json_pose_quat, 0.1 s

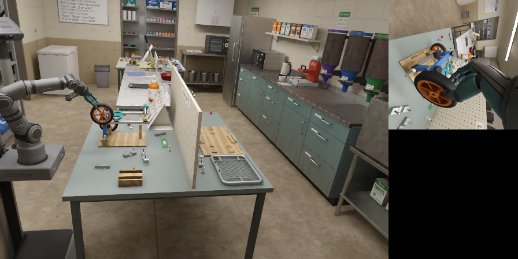R 388 121 303, 57 1 -82, -1 100 0, 19, tips 13 24 104, 18 55 105, 4 56 105. Base. Camera 649 -1465 831, 18 91 -38, 98 -17 8
{"arm": {"position": [0.388, 0.121, 0.303], "rotation": [0.300, -0.006, 0.954, 0.003], "gripper": 0.019, "thumb": [0.013, 0.024, 0.104], "index": [0.018, 0.055, 0.105], "middle": [0.004, 0.056, 0.105]}, "base": [0.000, 0.000, 0.000]}

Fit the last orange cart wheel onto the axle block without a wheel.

{"arm": {"position": [0.387, 0.121, 0.277], "gripper": 0.004, "thumb": [0.015, 0.041, 0.098], "index": [0.017, 0.043, 0.102], "middle": [0.004, 0.050, 0.103]}}
